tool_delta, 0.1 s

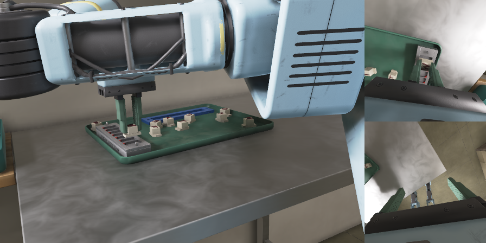R 508 -5 810, 0 100 0, 100 0 7, 110. L -122 195 705, 0 100 0, -87 0 -49, 21. Base. Camera 263, -1 26 97, 100 5 0

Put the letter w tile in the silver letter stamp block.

R500500500 L500500502500500500480 B500500500
